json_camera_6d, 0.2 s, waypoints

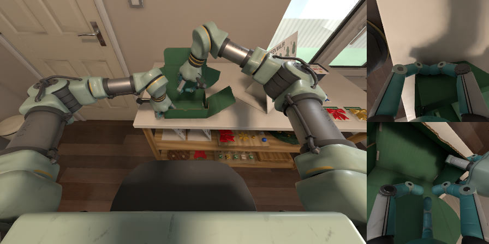R -3 -155 592, -32 49 81, -95 -18 -27, 19, tips 0 -18 133, 15 8 132, -16 9 132. L -102 -48 635, -1 38 93, -52 -79 32, 5, tips 0 10 132, 4 1 133, -15 -9 132. Base. Head 0 52. Camera 490, 0 -62 -79
{"right": {"position": [-0.003, -0.155, 0.592], "rotation": [-0.014, 0.851, -0.524, -0.947, -0.179, -0.265], "gripper": 0.019, "thumb": [0.000, -0.018, 0.133], "index": [0.015, 0.008, 0.132], "middle": [-0.016, 0.009, 0.132]}, "left": {"position": [-0.102, -0.048, 0.635], "rotation": [-0.854, 0.478, -0.204, -0.519, -0.793, 0.318], "gripper": 0.005, "thumb": [0.000, 0.010, 0.132], "index": [0.004, 0.001, 0.133], "middle": [-0.015, -0.009, 0.132]}, "base": [0.000, 0.000, 0.000], "head": [-0.001, 0.901]}

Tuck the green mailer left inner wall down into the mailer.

{"right": {"position": [-0.072, -0.155, 0.598], "rotation": [-0.020, 0.830, -0.557, -0.889, -0.269, -0.370], "gripper": 0.020, "thumb": [0.000, -0.018, 0.133], "index": [0.015, 0.009, 0.132], "middle": [-0.016, 0.009, 0.132]}, "left": {"position": [-0.101, -0.048, 0.635], "rotation": [-0.854, 0.479, -0.202, -0.520, -0.792, 0.320], "gripper": 0.000, "thumb": [0.000, 0.004, 0.128], "index": [-0.009, 0.005, 0.125], "middle": [-0.008, -0.005, 0.127]}, "base": [0.000, 0.000, 0.000], "head": [0.000, 0.900]}
